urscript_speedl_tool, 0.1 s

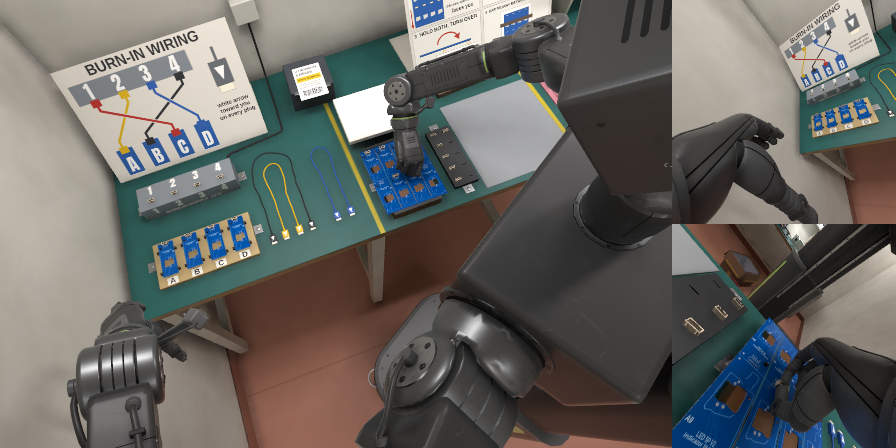R 99 910 549, -14 98 -15, 30 -10 -95, 0, tips 15 32 90, 16 46 91, 6 37 55, -8 35 49, -18 34 44. L -305 581 105, 0 100 0, 76 0 -65, 81, tips 13 10 103, 18 -89 104, 3 -90 105, -11 -90 102, -24 -88 86. Base. Camera 1738, -8 91 41, 100 9 0

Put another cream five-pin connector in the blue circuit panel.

speedl(in_tool([0.007, 0.001, 0.001, 0.00, 0.00, 0.00]), a=5) # right
rq_move(255) # right
set_thumb([0.000, 0.000, 0.000]) # right
set_index([0.000, 0.000, 0.000]) # right
set_middle([0.000, 0.000, 0.000]) # right
set_ring([0.000, 0.000, 0.000]) # right
set_little([0.000, 0.000, 0.000]) # right
speedl(in_tool([0.000, 0.000, 0.000, 0.00, 0.00, 0.00]), a=5) # left
rq_move(0) # left
set_thumb([0.000, 0.000, 0.000]) # left
set_index([0.000, 0.000, 0.000]) # left
set_middle([0.000, 0.000, 0.000]) # left
set_ring([0.000, 0.000, 0.000]) # left
set_little([0.000, 0.000, 0.000]) # left
set_base([0.000, 0.000, 0.00])
